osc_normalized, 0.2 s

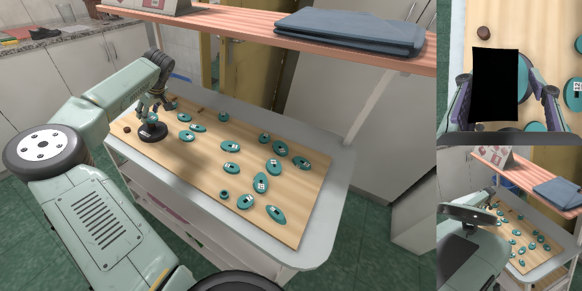R 787 419 111, 19 46 -87, 93 -37 0, 55. Base. Head 13 44. Camera 236 19 538, 70 16 -69, 22 -97 0

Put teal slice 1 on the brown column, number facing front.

[0.000, 0.000, -0.015, 0.000, 0.000, 0.000, 0.18, 0.000, 0.000, 0.000, 0.000, 0.000]
